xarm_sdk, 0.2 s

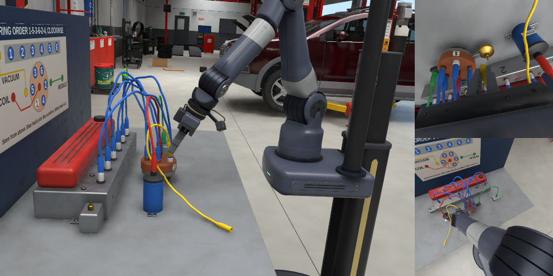R 486 160 958, 48 -5 -88, 8 100 -1, 11. Base. Camera 456 1227 1293, -6 -96 -27, -100 5 6
arm.set_servo_cartesian([485.8, 159.9, 957.6, -179.2, 28.9, 176.1])
arm.set_gripper_position(88)
base.move(0.0, 0.0, 0.0)

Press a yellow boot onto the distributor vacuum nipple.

arm.set_servo_cartesian([513.9, 166.8, 937.2, -179.6, 34.0, 171.6])
arm.set_gripper_position(0)
base.move(0.0, 0.1, 0.0)
